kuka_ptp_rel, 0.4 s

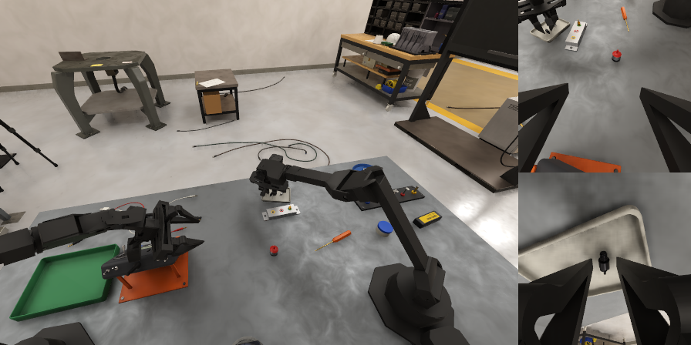R joints 40 44 64 -21 69 82, 525 -170 20, 27 -22 -94, 58 82 -2, 22. L joints 51 -10 124 50 28 116, 265 95 187, 15 -76 -63, -98 -20 1, 66. Camera -77 -14 676, 74 -13 -66, -17 -99 0

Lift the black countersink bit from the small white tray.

R: PTP_REL {A1 0.00, A2 0.26, A3 -0.32, A4 0.00, A5 -0.05, A6 0.00}
R: GRIP(13.9)
